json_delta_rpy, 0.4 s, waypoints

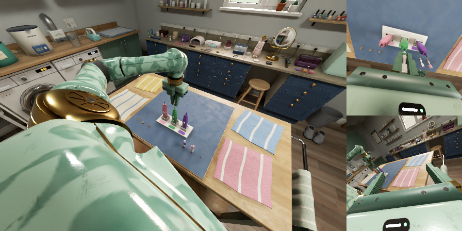R 311 -328 247, 70 71 -4, 69 -69 -23, 110. L 378 388 202, 1 1 -100, 26 -96 -1, 12. Base. Camera 89 60 601, 43 50 -75, 76 -65 0

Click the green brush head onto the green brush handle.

{"right": {"position": {"x": 0.0, "y": 0.1, "z": -0.2}}, "left": {"position": {"x": 1.4, "y": 0.2, "z": -13.9}, "rotation": {"roll": 0.0, "pitch": -0.4, "yaw": -0.2}, "grip": 0.00}, "base": {"forward": 0.0, "left": 0.1, "turn_left": 0.0}}
